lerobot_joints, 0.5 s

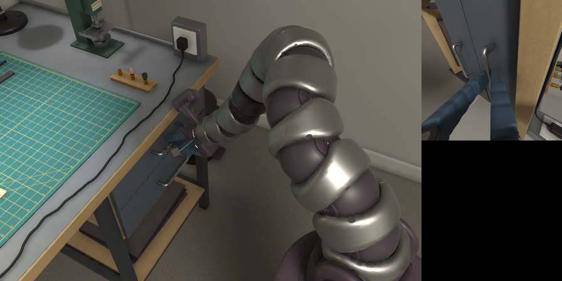R joints -29 21 28 26 -37 -10 57, 687 190 77, 65 36 -67, 48 49 73, 11. Torso joints 223. Camera -173 295 980, 66 -18 -73, -28 -96 -2
{"j1.pos": -28.5, "j2.pos": 21.0, "j3.pos": 27.8, "j4.pos": 25.8, "j5.pos": -36.6, "j6.pos": -10.1, "j7.pos": 57.2, "grip.pos": 9, "t1.pos": 222.9}

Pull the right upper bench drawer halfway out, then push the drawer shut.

{"j1.pos": -28.5, "j2.pos": 20.8, "j3.pos": 28.0, "j4.pos": 26.0, "j5.pos": -34.9, "j6.pos": -10.2, "j7.pos": 55.6, "grip.pos": 48, "t1.pos": 222.9}
